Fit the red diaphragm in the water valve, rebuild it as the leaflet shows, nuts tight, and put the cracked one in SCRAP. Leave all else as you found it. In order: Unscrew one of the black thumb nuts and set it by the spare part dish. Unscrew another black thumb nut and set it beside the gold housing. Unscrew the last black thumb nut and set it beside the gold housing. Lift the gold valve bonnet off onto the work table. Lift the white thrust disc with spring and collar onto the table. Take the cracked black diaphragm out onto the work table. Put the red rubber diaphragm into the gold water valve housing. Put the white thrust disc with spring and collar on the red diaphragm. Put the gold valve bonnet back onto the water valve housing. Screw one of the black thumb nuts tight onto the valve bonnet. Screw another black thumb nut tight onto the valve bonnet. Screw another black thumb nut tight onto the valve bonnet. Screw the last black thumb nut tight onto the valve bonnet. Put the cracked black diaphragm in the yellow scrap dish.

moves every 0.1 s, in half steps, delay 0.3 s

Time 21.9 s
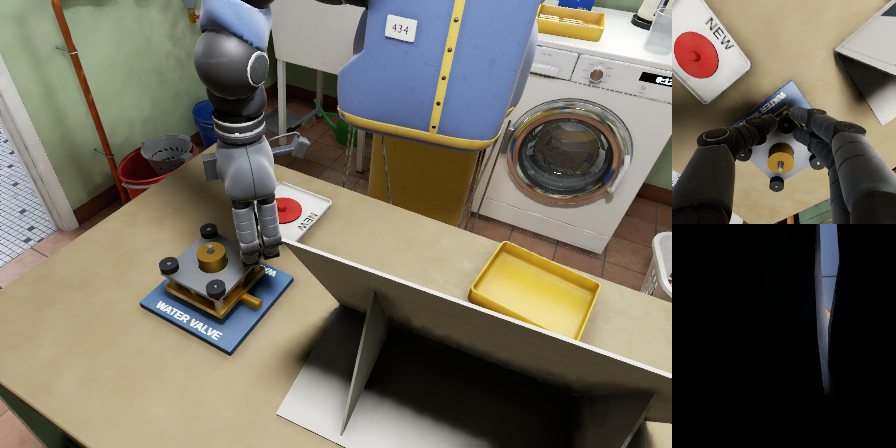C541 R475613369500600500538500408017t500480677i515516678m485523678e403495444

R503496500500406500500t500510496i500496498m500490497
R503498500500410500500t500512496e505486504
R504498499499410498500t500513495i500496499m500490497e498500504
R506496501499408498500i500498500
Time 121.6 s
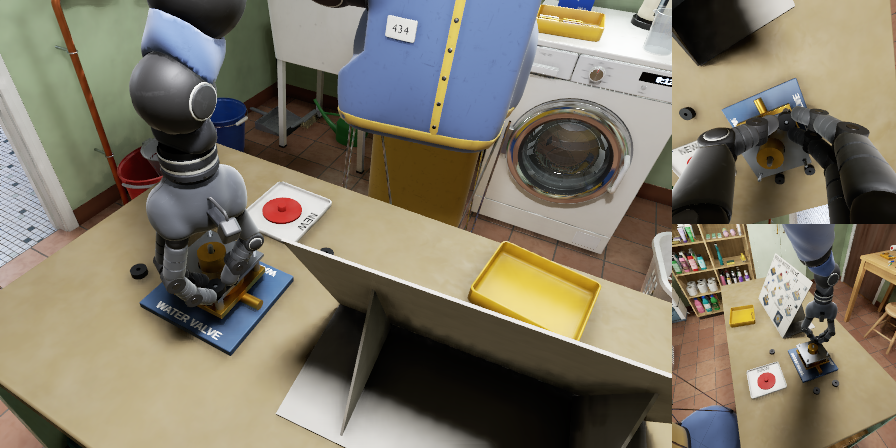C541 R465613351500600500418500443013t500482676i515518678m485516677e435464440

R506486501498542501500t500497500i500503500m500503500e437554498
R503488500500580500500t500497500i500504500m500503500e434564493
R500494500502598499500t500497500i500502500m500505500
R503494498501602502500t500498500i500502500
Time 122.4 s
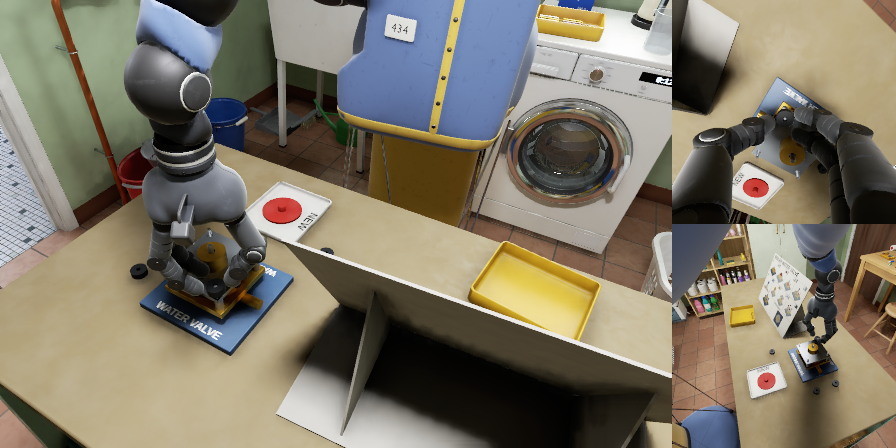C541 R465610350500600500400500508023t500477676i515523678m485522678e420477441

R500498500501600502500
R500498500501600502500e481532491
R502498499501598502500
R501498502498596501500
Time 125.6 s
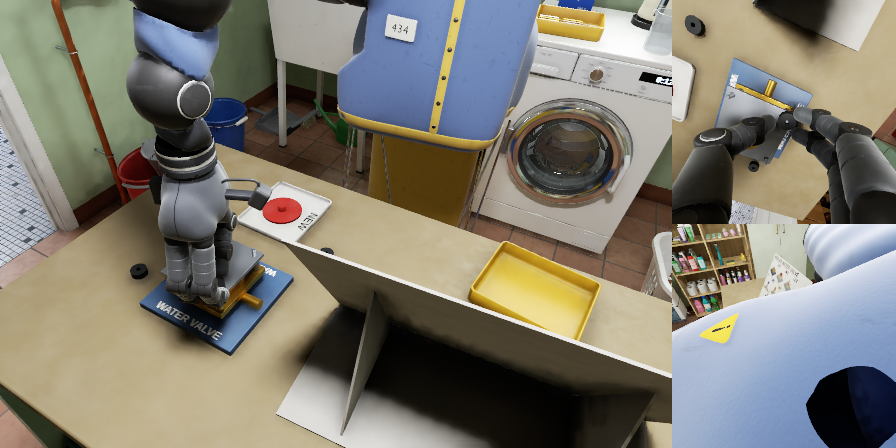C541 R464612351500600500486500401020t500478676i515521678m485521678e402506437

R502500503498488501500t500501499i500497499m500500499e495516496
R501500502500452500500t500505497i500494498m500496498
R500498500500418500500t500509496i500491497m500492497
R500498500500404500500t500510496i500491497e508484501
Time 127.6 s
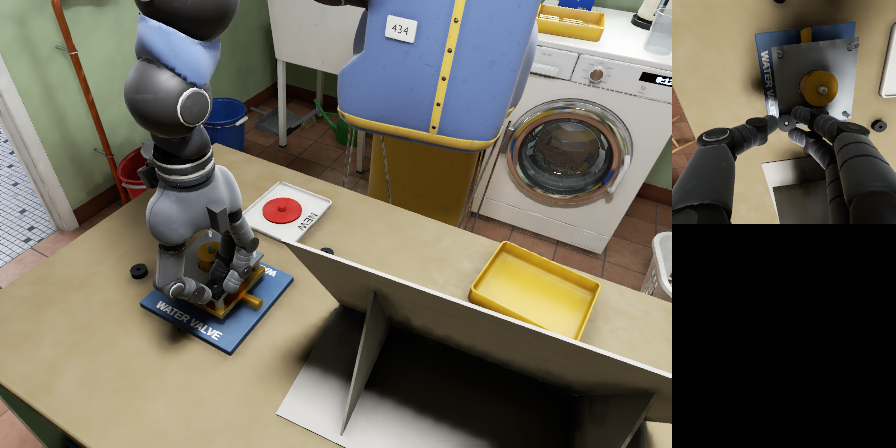C541 R464613349500600500555500584014t500481676i515519677m485517677e413486439

R503498505500398500500e524474500
R503498505499400498500
R503498505499398498500e527472500
R503496505500398500500
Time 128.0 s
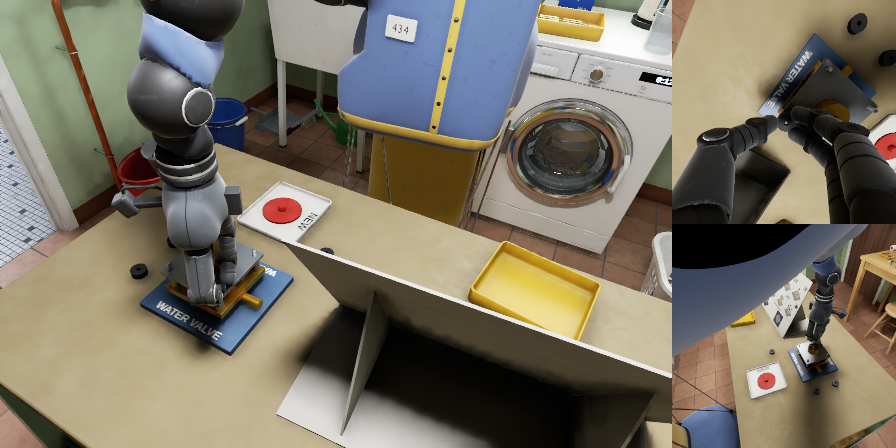C541 R465613349500600500482500598014t500481676i515518677m485516677e419480439

R502498503500398500500
R501498504500398500500
R501496504499398498500t500511496i500494498e533472501
R501498504499398498500
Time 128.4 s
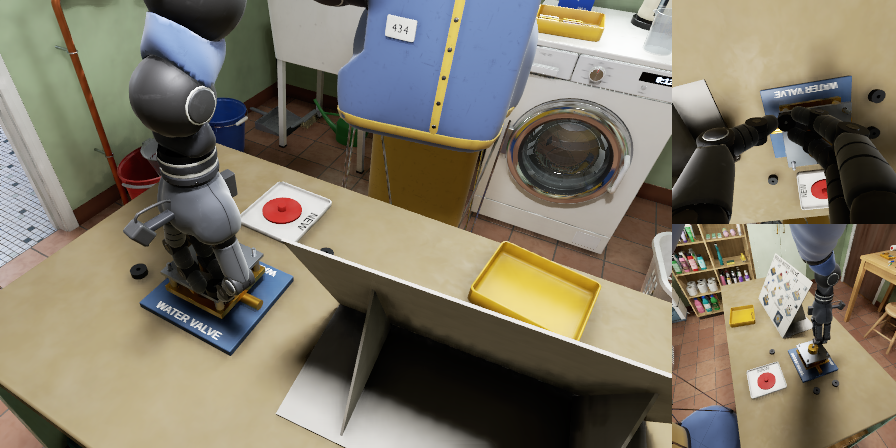C541 R465613350500600501419500559014t500481676i515519677m485516677e425473439

R501498504500400500500
R501498504500406500500
R501498502500438500500
R501496502500476500500
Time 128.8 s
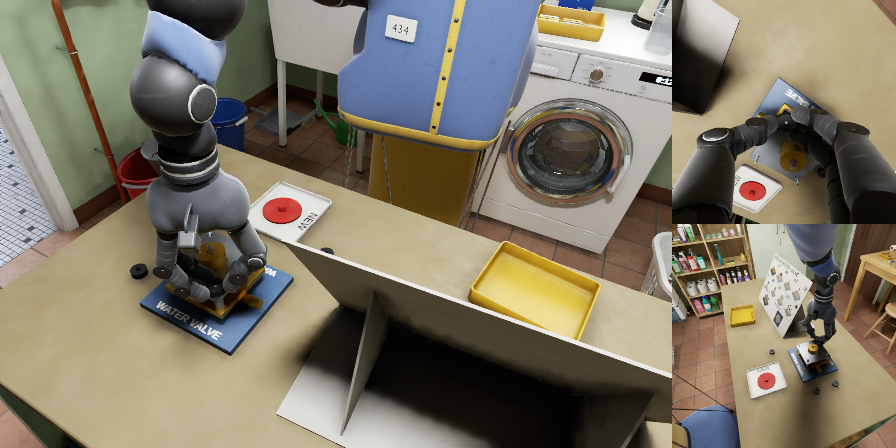C541 R465613350500600500401500486014t500481676i515519677m485516677e432466440

hold
R501498502498500501500
hold
hold
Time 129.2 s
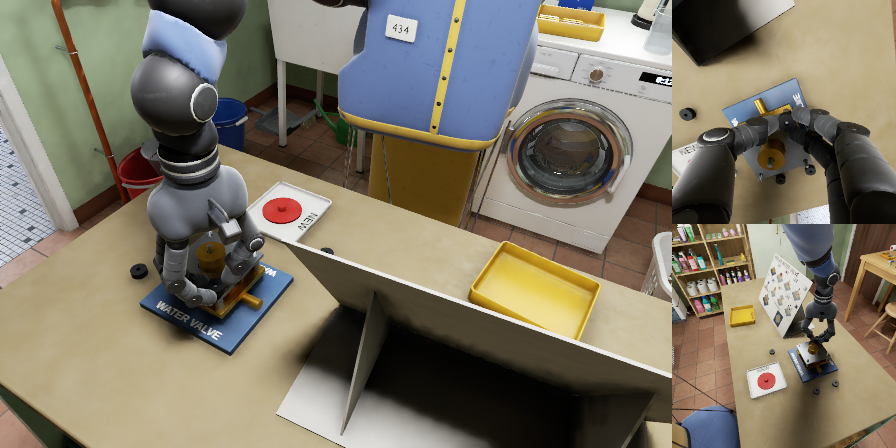C541 R465613351500600501418500443014t500482676i515519678m485517677e437463440

R503496500t500509497i500494499m500495498
R503492500t500504499i500498500m500498500e483514497
R503488500t500499500i500501500m500501500e474518498
R501486502500506500500t500498500i500502500m500501500e468524500
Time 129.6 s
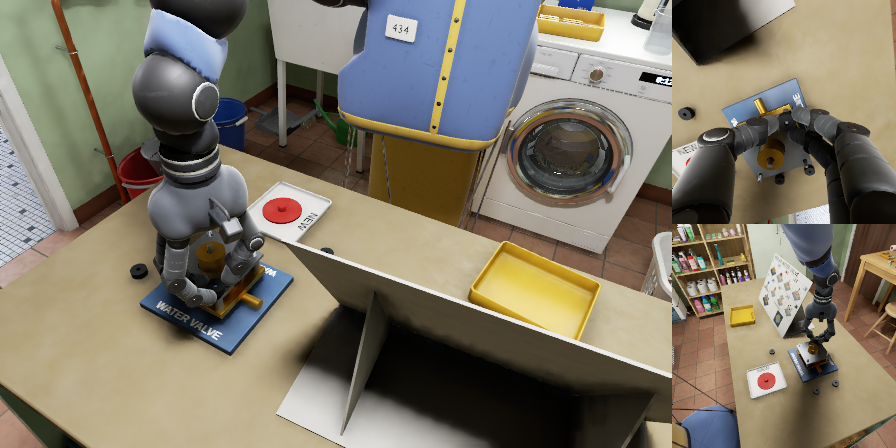C541 R465613351500600500418500443014t500482676i515519678m485517677e437462440

R504486499500540500500t500497499i500503499m500503499e432560497
R506490498500578500500t500497500m500503500e398600491
R499494498500596500500t500497501m500504501e419590489
R500496500501600502500t500497501i500501500m500503501
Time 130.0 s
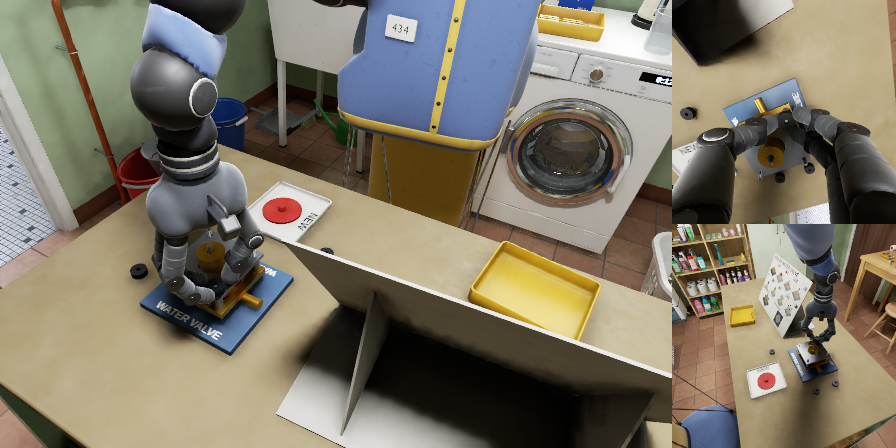C541 R465611351500600500417500444016t500480676i515521678m485518677e433465441

R507494500501602502500m500503501
R507496500501602502500
R502498499500600500500t500499500e480534492
R499500498500598500500
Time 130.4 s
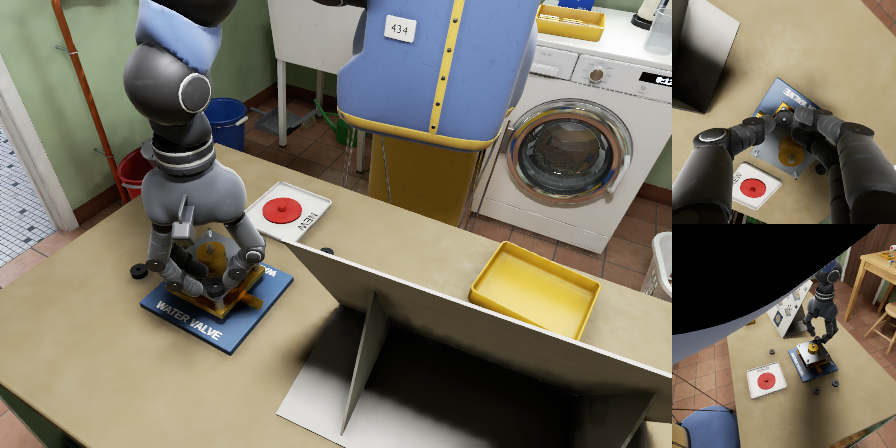C541 R464610350500600500400500506023t500477676i515523677m485521678e417481441

R502498499500596500500
R500498500501594502500e485530493
R500498500501588502500e494514495
R503498500500586500500e495510496
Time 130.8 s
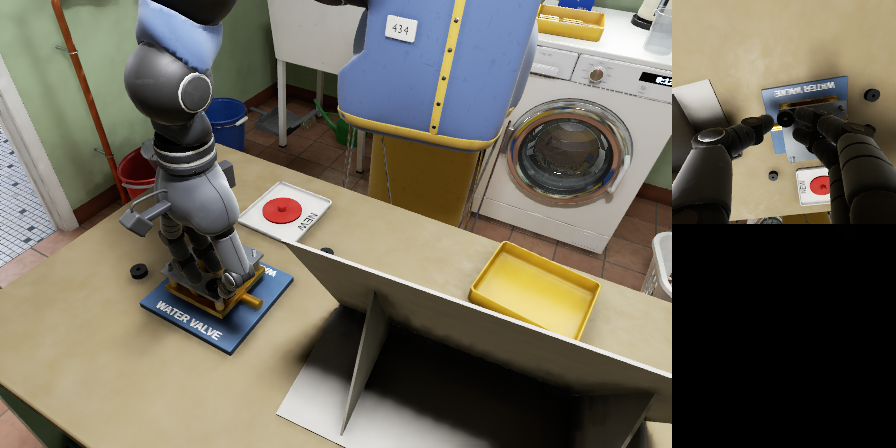C541 R465610350501600500432500573025t500475677i515523677m485523678e412487440

R501496502500590500500
R500498503500594500500e488526496
R498498501501596502500
R501498502501598502500
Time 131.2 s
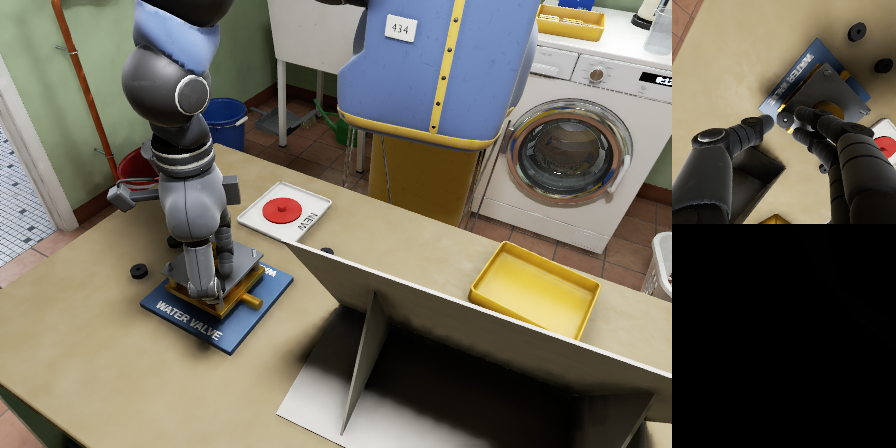C541 R464610349501600500494500600025t500475677i515523677m485523678e410491439

R501498502501598502500e487528495
R501498502498596501500
R502496503498596501500
R501498504500598500500e489524495
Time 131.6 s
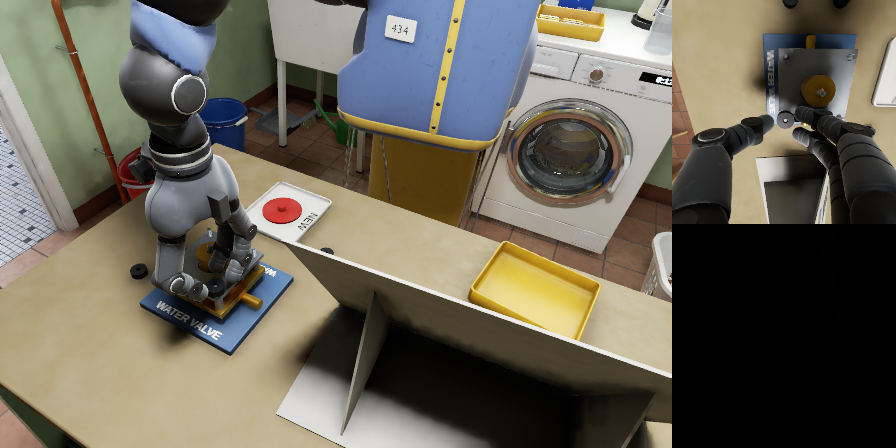C541 R464610349501600500561500579025t500475677i515523677m485523678e407496439

R502498503500598500500
R503498505501598502500
R503498505501594502500e494524495
R504496502500590500500
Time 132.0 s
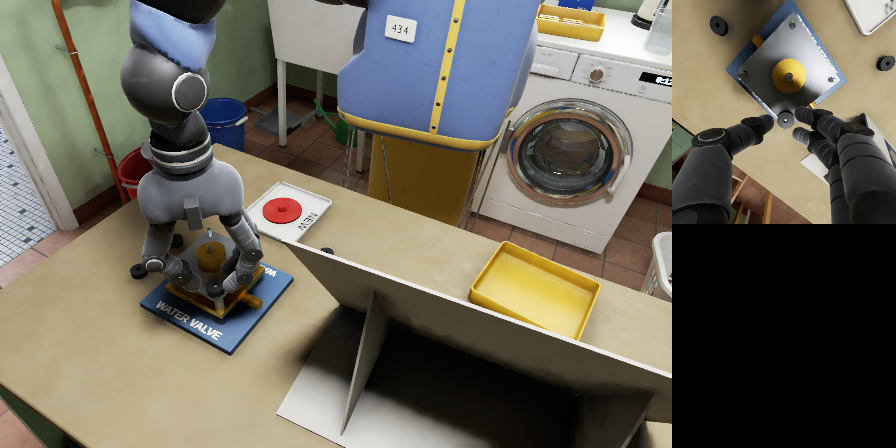C541 R463610350500600499598500518025t500475677i515523677m485523678e404501439

R502496503500588500500e496510498
R502498503500588500500e506486501
R505496504500592500500
R505498504500596500500e498512497
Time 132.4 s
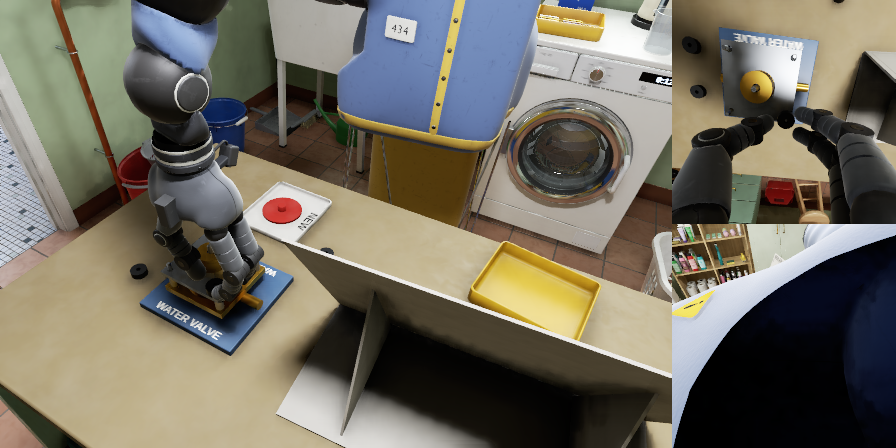C541 R464610350500600500586500449025t500475677i515523677m485523678e403505438

R504504502500596500500
R504508502500596500500
R506510501500568500500e497514495
R503510500500530500500e505496497
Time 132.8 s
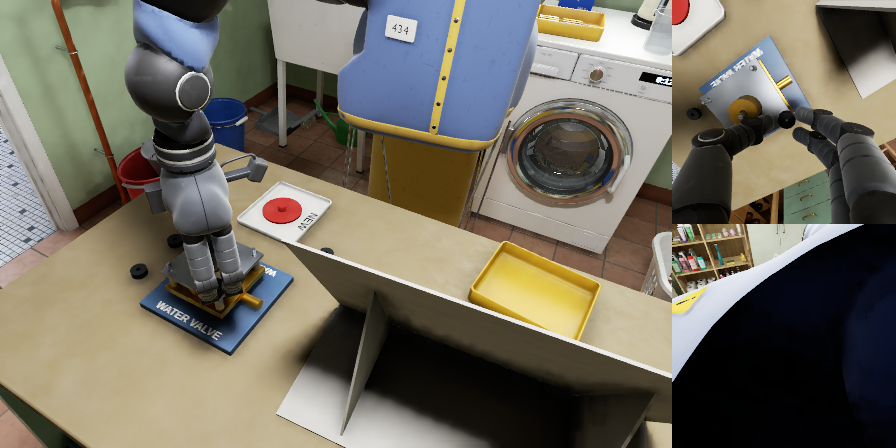C541 R464610351500600500534500406025t500475677i515523677m485523678e403504438

R504506502e503496498
hold
hold
hold
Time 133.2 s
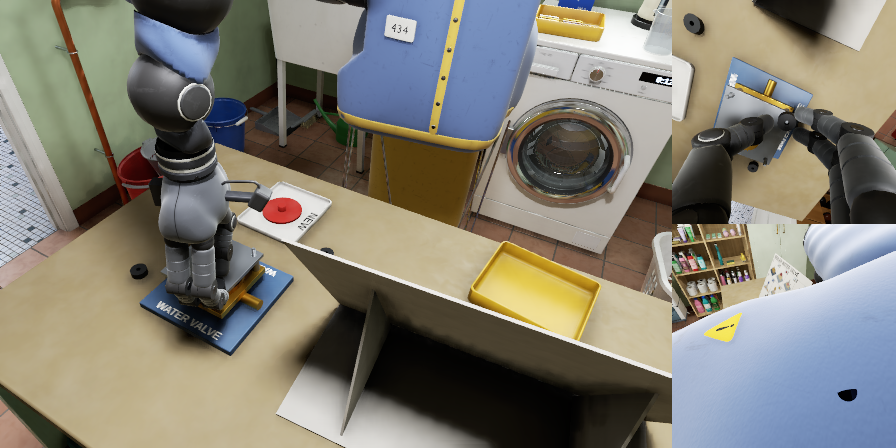C541 R464612351500600500485500401025t500475677i515523677m485523678e402506437

Rt500502500i500500501m500498500
Rt500505500i500491501m500495500
Ri500490500m500495500
Rt500505500i500494500m500495500
